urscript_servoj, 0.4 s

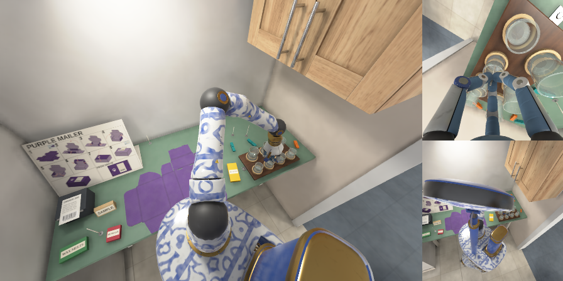R joints 52 60 -58 104 62 43 -109, -4 -494 867, -16 -13 -98, 87 -49 -8, 0, tips 0 -8 146, 6 4 146, -7 4 146. Torso joints 571. Base. Head -54 50. Camera -15 89 1591, 38 -52 -77, -81 -59 0
servoj([0.9063, 1.0435, -1.0082, 1.8181, 1.0797, 0.7569, -1.9014])
rq_move(255)
set_thumb([0.000, -0.008, 0.146])
set_index([0.006, 0.004, 0.146])
set_middle([-0.007, 0.004, 0.146])
set_torso([0.571])
set_base([0.000, 0.000, 0.0000])
set_head([-0.9424, 0.8723])

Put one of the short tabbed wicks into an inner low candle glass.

servoj([0.9050, 1.0412, -1.0108, 1.8181, 1.0763, 0.7595, -1.8994])
rq_move(250)
set_thumb([0.000, -0.009, 0.146])
set_index([0.008, 0.005, 0.146])
set_middle([-0.009, 0.004, 0.146])
